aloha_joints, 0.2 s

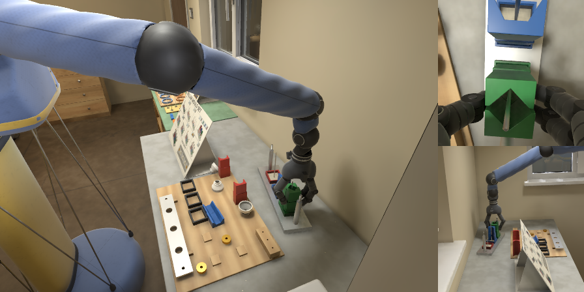R joints 82 39 -112 57 -64 9 124, 904 -505 828, -1 1 -100, 97 -22 -2, 43, tips 0 -34 176, 15 31 178, -15 31 178. Torso joints 847. Base. Camera 462 -1011 1471, 27 79 -54, 94 -34 -4
[1.431, 0.686, -1.962, 1.000, -1.111, 0.163, 2.168, 0.28, 0.000, -0.034, 0.176, 0.015, 0.031, 0.178, -0.015, 0.031, 0.178, 0.847, 0.000, 0.000, 0.000]

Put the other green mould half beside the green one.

[1.425, 0.686, -1.961, 0.997, -1.107, 0.160, 2.167, 0.18, 0.000, -0.021, 0.173, 0.015, 0.022, 0.175, -0.015, 0.020, 0.175, 0.847, 0.000, 0.000, 0.000]
